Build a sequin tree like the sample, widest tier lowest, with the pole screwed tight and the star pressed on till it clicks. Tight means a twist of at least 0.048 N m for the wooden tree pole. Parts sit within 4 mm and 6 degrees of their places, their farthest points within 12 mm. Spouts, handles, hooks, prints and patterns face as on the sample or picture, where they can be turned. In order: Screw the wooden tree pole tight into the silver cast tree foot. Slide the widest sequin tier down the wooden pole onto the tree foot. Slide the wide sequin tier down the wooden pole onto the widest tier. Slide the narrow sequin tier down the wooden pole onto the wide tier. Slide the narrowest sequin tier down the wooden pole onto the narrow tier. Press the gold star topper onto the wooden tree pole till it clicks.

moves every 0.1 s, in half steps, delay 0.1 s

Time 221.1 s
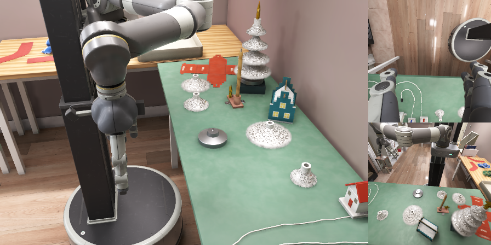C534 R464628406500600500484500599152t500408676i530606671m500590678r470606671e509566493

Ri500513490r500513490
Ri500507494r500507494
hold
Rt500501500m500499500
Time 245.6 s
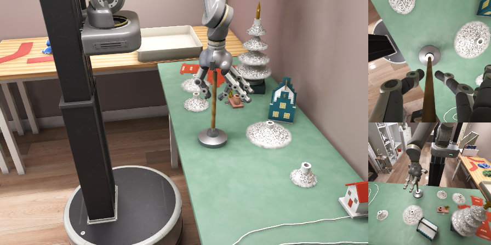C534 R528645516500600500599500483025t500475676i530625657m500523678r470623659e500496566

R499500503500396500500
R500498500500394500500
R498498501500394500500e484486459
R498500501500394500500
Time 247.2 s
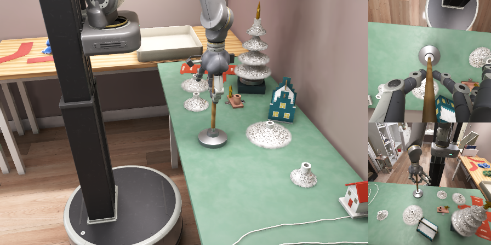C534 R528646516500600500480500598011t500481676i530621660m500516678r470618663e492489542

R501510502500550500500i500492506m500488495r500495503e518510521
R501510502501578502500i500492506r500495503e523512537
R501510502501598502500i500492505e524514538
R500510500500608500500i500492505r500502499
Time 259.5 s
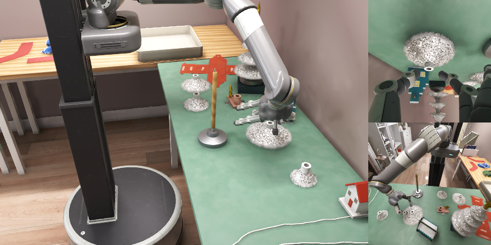C534 R582673514511579560402499519042t500466676i530623658m500531678r470624658e530561539

R504534524t500501500i500501499m500499500r500501499
R504530524t500503500m500497500
R505522520t500504501m500496501
R504514511t500504500
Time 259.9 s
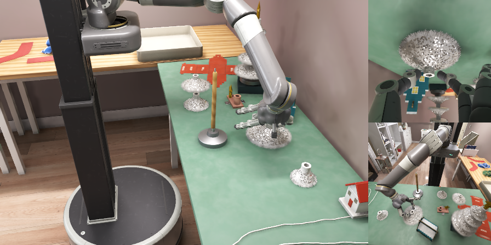C534 R583680520512579560402500519037t500468676i530622660m500528678r470622659e530565542

R499508504t500505500m500496500
Rt500505500m500495500
R500500500t500505500m500495500
Rt500501500m500499500
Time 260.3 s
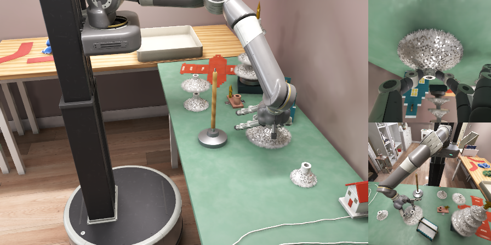C534 R583682521512579560402500519027t500473676i530622659m500524678r470623659e530566543

Rt500502499i500502498m500495498r500501499
Rt500505498i500498501m500490496r500498502
R500496500t500507497i500494505m500488495r500494505
R500484500i500492506m500489496r500491507
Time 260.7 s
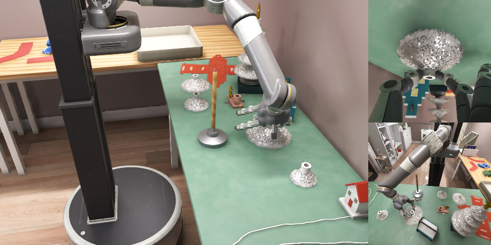C534 R583682521512579560402500519025t500474676i530618662m500522678r470621661e530566543

R500466500t500508498i500494504m500489497r500491506
R497444499500498500500i500496503r500494504
R497426497500494500500t500507498i500499500
R494410496500488500500
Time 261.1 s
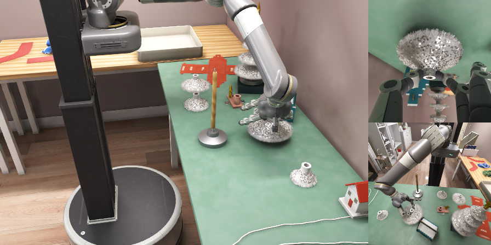C534 R583672520512579560402501518024t500475675i530607671m500522678r470606672e530560544

R492398494503482501500m500488496r500503498e492440501
R487394492503474501500i500494503
R484396491501468502500i500492505
R479396488501460502500i500492505
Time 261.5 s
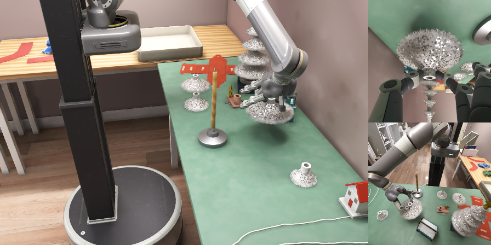C534 R580650519502579561400501503024t500475675i530605672m500522678r470604673e529546544

R475398488500454500500
R468400488502452499500
R463402490503450501500i500500499
R456404488501446502500
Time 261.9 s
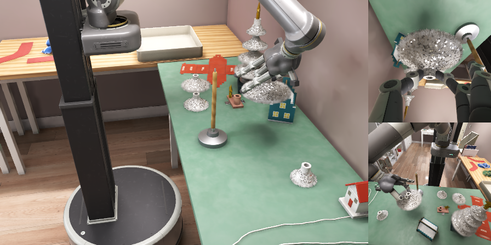C534 R573628516482579558405501470024t500475675i530599675m500522678r470605672e524533541

R450408490501444502500i500499500
R442414492501440502500i500496502
R435420495501436502500
R426428500501432504500
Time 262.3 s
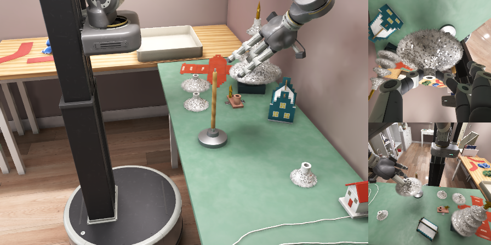C534 R561608513460580545426501432024t500475675i530596676m500522678r470605672e518519540

R421440504501430504500
R422456506499428503500
R425472509499430503500
R434488512501436502500
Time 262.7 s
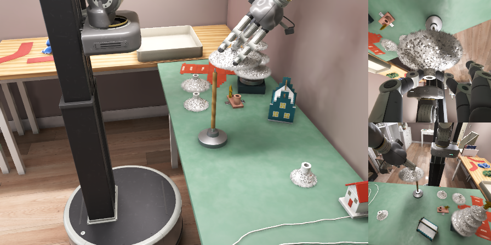C534 R543596513442580518470500404024t500475675i530595676m500522678r470605672e508504548

R444502511501444502500
R455514509499454503500
R465524508499464503500
R479528505499478503500
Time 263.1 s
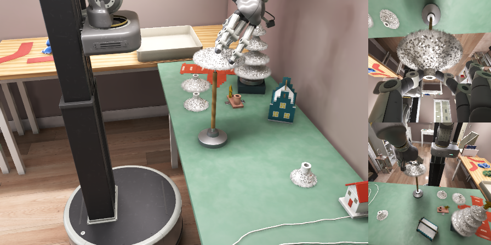C534 R531597515439579495509500400024t500475675i530595677m500522678r470605672e499493557

R490524501500492500500
R496514499500498500500
R498504501
R501500502
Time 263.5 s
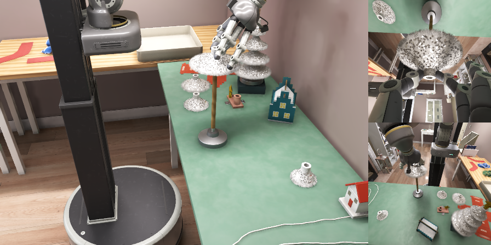C534 R529602515439579490516500401024t500475675i530595677m500522678r470605672e498493559

hold
R500502500
R500510500499500498500
R501520502497500499500
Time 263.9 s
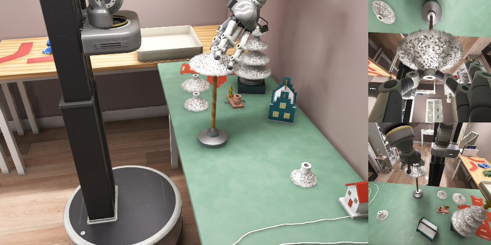C534 R529602515439579490516500401024t500475675i530595677m500522678r470605672e498493559

R503526501
R503530501
R500534500
R498536501
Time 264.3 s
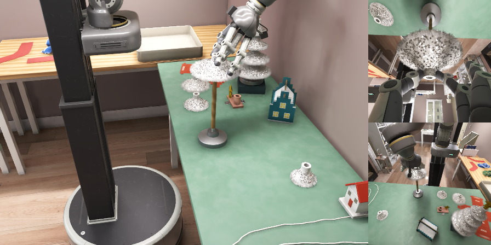C534 R530608516439579490516499401024t500475675i530595677m500522678r470605672e500495560

R500544500
R500554500499500498500
R500566500
R500574500
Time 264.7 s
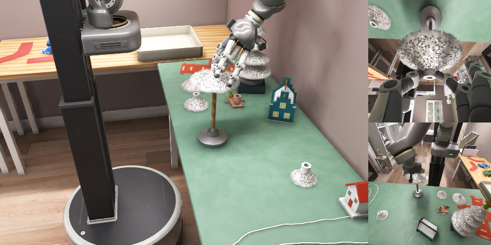C534 R529620516439579489516499401024t500475675i530595677m500522678r470605672e505500560

R500578500
R500578500
R500578500
R500576500
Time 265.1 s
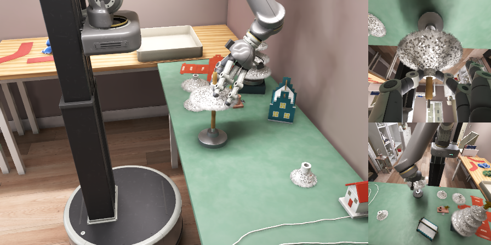C534 R529637516439579489516499401024t500475675i530595677m500522678r470605672e513510559

R500576500
R500578500
R500578500
R502574499
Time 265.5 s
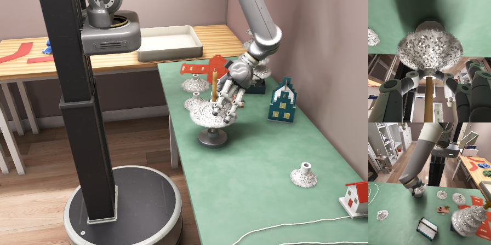C534 R529655516439579489516499401024t500475675i530595677m500522678r470605672e520521558

R500564500
R501552502
R500538500
R500526500
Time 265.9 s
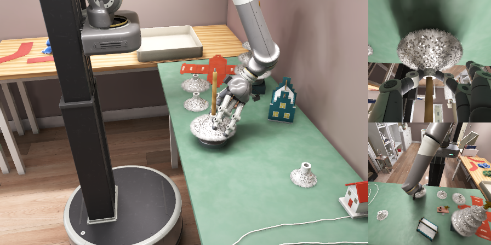C534 R529668516439579489516499401024t500475675i530595677m500522678r470605672e525532557

R500512500
hold
hold
hold
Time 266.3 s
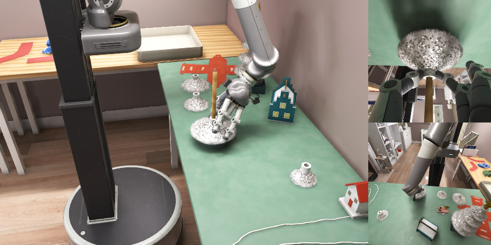C534 R530671516440579489516499401024t500475675i530595677m500522678r470605672e526535557

R500498500t500503499m500494498r500502499
Rt500501500m500499500r500501500
R500498500t500499500m500501500
R500496500
R509488501t500498500m500501500
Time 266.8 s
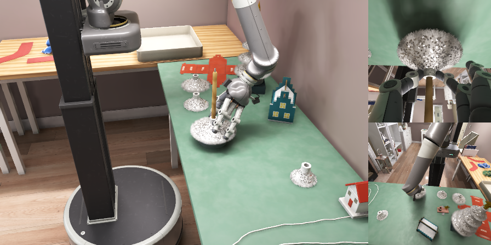C534 R530671516440579489516499401027t500474676i530595677m500524678r470605672e526535557

R518478504t500497500i500502499m500503500r500502499
R528466507t500489500i500515492m500511500r500509494
R530460513500498500500t500491500i500522487m500510500r500507495
R524460526502492499500i500521486r500512491
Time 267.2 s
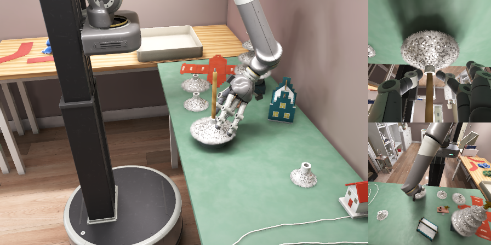C534 R533666517440579489516499401035t500470676i530599674m500528679r470607671e525532558

R515466544503488497500i500514490r500508494
R506474568502480495500i500509493r500509493
R496480586504472492500i500505496r500507494
R489486597504470492500i500502498
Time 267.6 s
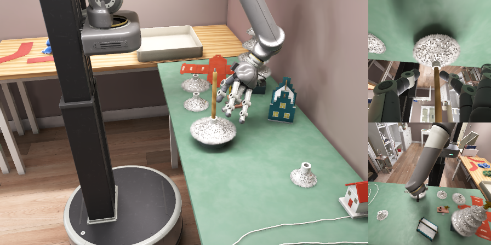C534 R537658526443581485526500403048t500463676i530622659m500535679r470619662e521525565

R482492601504470494500i500501499r500504497
R480498602502470495500i500501499
R478500603501472496500i500503497
R476502603501474497500
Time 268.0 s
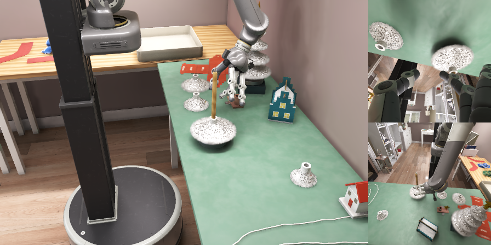C534 R534657548453584475548500412048t500463676i530622659m500535679r470624658e513516580

R475506601502474499500
R477506601501474497500
R477508601499476498500
R476510603500476500500
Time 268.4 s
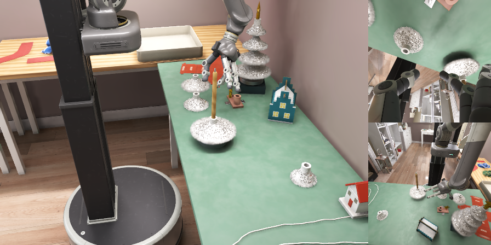C534 R529657571461586466565499424048t500463676i530622659m500535679r470624657e505513594

R477512601500476500500
R477512601498476501500
R477512601498476501500
R480514602498474501500
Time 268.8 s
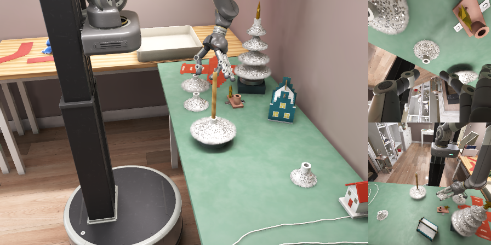C534 R523660594468585458578499437048t500463676i530622659m500535679r470624657e498516608

R480516602496474501500
R482518601494472502500
R484518601494470502500
R485520594495472504500
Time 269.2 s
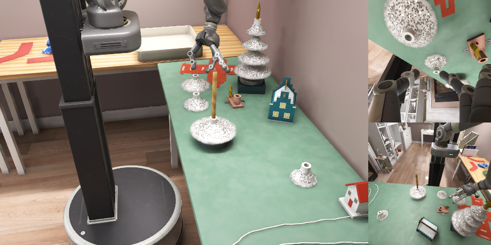C534 R519663616477583450589498455048t500463676i530622659m500535679r470624657e490523622

R488520582495472504500
R492520568495476504500
R493518555495482504500
R496518537497488503500
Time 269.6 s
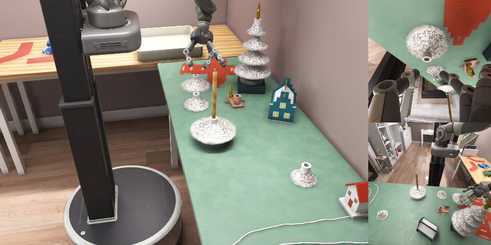C534 R516668635486580442597499475048t500463676i530622659m500535679r470624657e483534632

R498518520499492503500
R498510507
R501502502
hold
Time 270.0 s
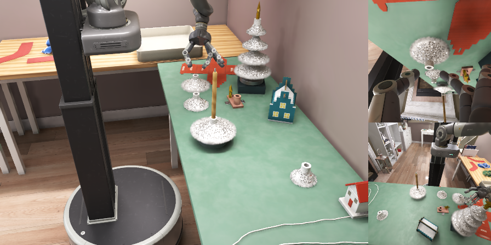C534 R516671641488579439598500481048t500463676i530622659m500535679r470624657e482540635

hold
hold
R500508494t500504500i500503498m500496499
R497516486t500503500i500502498m500495499r500499501
R495526479i500502498m500497500r500501500
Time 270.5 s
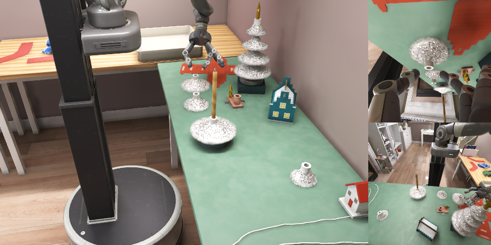C534 R516672640488579440598500481047t500464676i530623659m500534678r470624657e482541635

R493532475t500502500i500501499m500497500r500500501
R493532475t500505499i500496504m500492498r500496503
R495528479t500502500i500500499m500498500r500499500e509510497
R496522482t500504499i500497502m500494499r500498502e511510496
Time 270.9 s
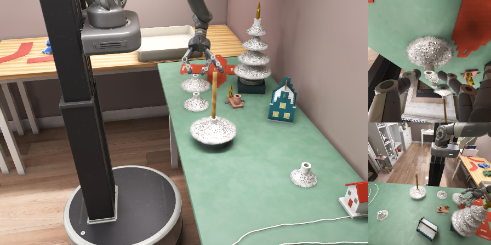C534 R515678635488579440598500481038t500467676i530624658m500529677r470623658e483543635

R497516486t500504500i500503498m500497501r500503498
R500508494
Rt500503501m500497501
Rt500503501m500496501
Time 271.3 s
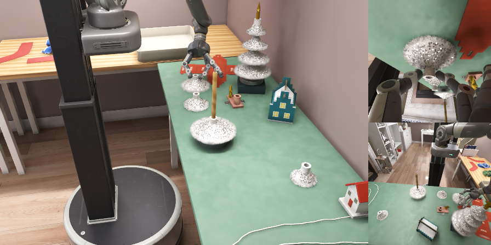C534 R514682632488579440598500481029t500471675i530624657m500524678r470624657e485545635

Rt500499500m500495500
Rt500502499i500499501m500496498
Rt500505498i500495505m500493497r500497503
R500498500t500509498i500493506m500490496r500492507
R499484498t500508498i500492506r500491508
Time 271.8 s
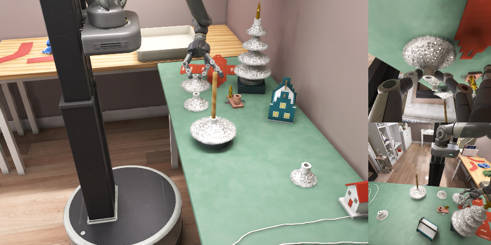C534 R514682632488579440598500481026t500472676i530624658m500521678r470624658e485545635

R499464498t500508498i500491507m500489497r500491507
R500442494i500494504r500491506
R501426485499502498500i500497502r500493505
R505412471m500489496r500492505
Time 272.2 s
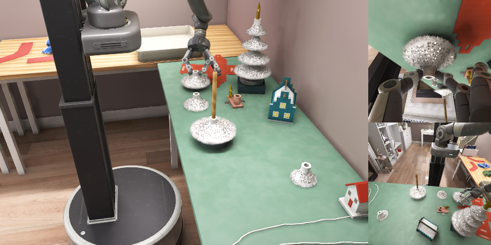C534 R514674632488579440598500481025t500473676i530609670m500521678r470612667e484538633

R507406458500504500500i500502499r500492505
R508406444
R508410436498506501500r500496502
R508416432498506501500
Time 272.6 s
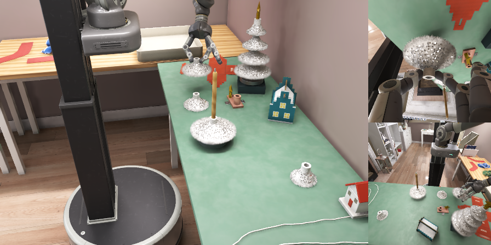C534 R516654623488580441598499479025t500473676i530607671m500521678r470604673e481519625

R511422427499506503500r500497501
R513426420497506503500r500497502
R513430415496506501500r500496502
R511434414498506501500
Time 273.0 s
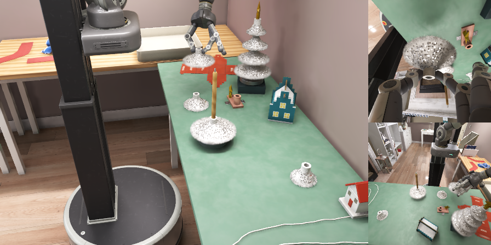C534 R518636606484580441597500474025t500473676i530608670m500521678r470600674e479503613

R510436412498504501500
R511440409498504501500
R513444409498506501500
R511446408498506501500r500499500
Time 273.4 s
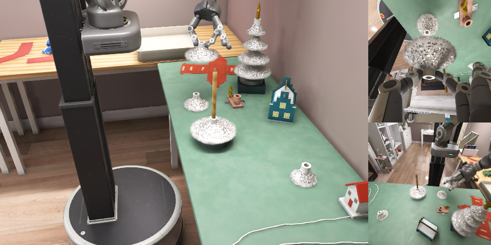C534 R520622587482580442596500471025t500473676i530608670m500521678r470597676e476491600

R512448405498506501500
R511450403498506501500
R513454403498504501500
R513458401498504501500
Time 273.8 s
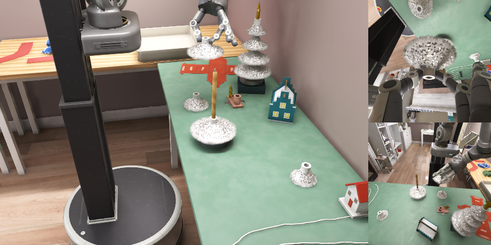C534 R523610565479580443594500466025t500473676i530608670m500521678r470595676e472483587

R512462399497506499500
R511466397497506499500
R511470397498506501500
R511478401498508501500
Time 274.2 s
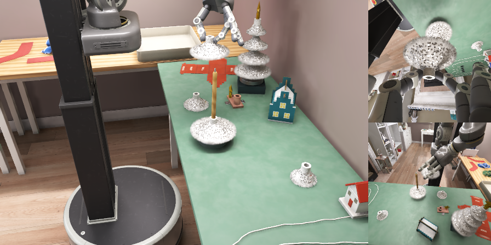C534 R526602543477579444593500462025t500473676i530608670m500521678r470596676e470479577

R511486408498506501500
R508496423498504501500
R505506439499504498500
R504516463
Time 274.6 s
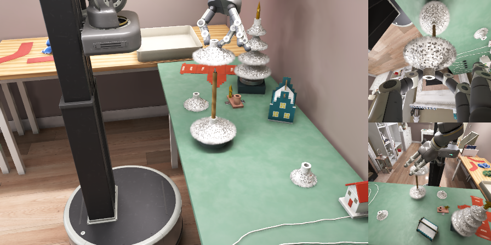C534 R528598522474579445591500458025t500473676i530608670m500521678r470596676e472478572

R504520480498502501500
R502512493
hold
hold
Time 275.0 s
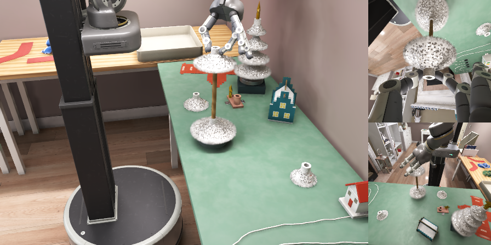C534 R528602517473579445590500456025t500473676i530608670m500521678r470596676e477480572

hold
R502512499
R504524499
R502530499502500499500
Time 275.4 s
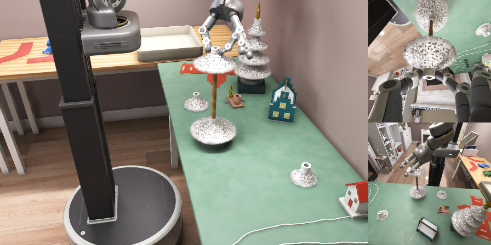C534 R528603517473579445590500456025t500473676i530608670m500521678r470596676e477481572

R500530500
R500532500
R500538500
R500550500
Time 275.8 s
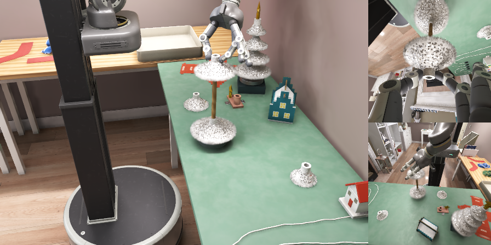C534 R529610516473579445590500456025t500473676i530608670m500521678r470596676e482484573

R500560500
R500570500
R500576500
R500580500
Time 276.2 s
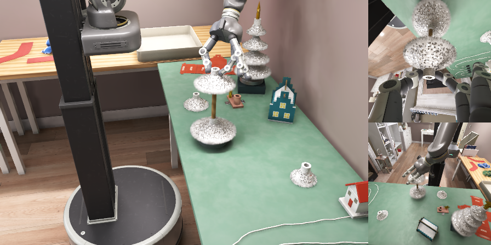C534 R529623516473579445590500456025t500473676i530608670m500521678r470596676e491490576

R501580502
R501578502
R500576500
R500568500
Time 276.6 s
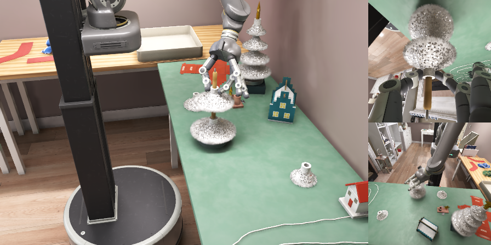C534 R529641517473579445590500456025t500473676i530608670m500521678r470596676e503502579

R500556500
R500540500
R500526500
R500512500
